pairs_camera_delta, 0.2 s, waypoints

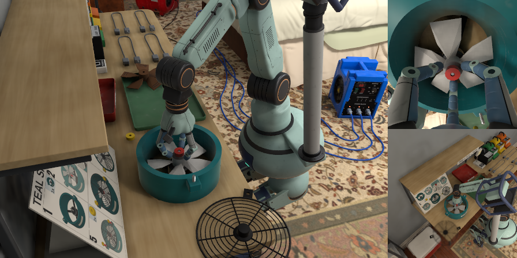R -42 64 1022, 1 80 61, -72 -41 56, 40, tips 0 -28 146, 25 13 146, -22 16 146. Base. Camera 772, 1 -78 -62

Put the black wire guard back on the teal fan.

position x=+0 y=+0 z=+0 grip=+5 thumb thumb_x=+0 thumb_y=-2 thumb_z=+0 index index_x=+1 index_y=+2 index_z=+1 middle middle_x=-4 middle_y=+0 middle_z=+1 | base forward=+0 left=+0 turn_left=+0.0
